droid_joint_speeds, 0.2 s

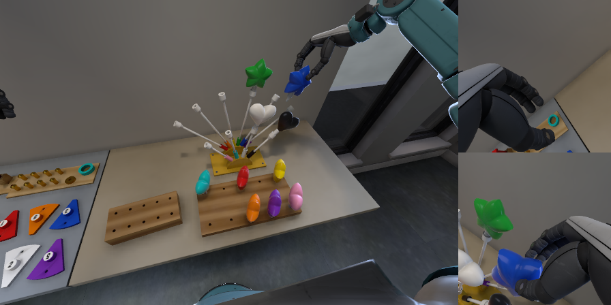R joints 92 55 -64 65 100 -73 5, 592 -361 397, -6 40 -92, 98 18 1, 30, tips 15 24 124, 23 69 125, 6 69 125. L joints 86 68 -51 108 74 -91 34, 488 360 421, 0 -1 -100, -100 0 0, 36, tips 15 -22 125, 24 -72 125, 6 -73 125. Torso joints 371. Base. Head -13 48. Camera 124 -18 626, 65 -15 -74, -23 -97 0

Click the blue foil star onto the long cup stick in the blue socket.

[0.26, -0.56, 0.03, -1.19, -0.16, -0.06, -0.09, 0.84, 0.000, 0.000, 0.000, 0.000, 0.000, 0.000, 0.000, 0.000, 0.000, 0.00, 0.01, 0.00, 0.01, 0.00, 0.00, 0.00, 0.63, 0.000, 0.000, 0.000, 0.000, 0.000, 0.000, 0.000, 0.000, 0.000, 0.000, 0.000, 0.000, 0.00, 0.00, 0.00]
